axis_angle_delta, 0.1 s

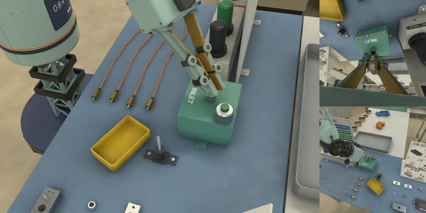R 705 -306 125, 56 -25 -79, 41 91 0, 12. Camera 785 -800 646, -25 59 -76, 95 30 -7

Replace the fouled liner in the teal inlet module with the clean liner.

position: 0.0 0.0 0.1; rotation: 0.16 0.98 0.09 0.1; gripper: 0.9
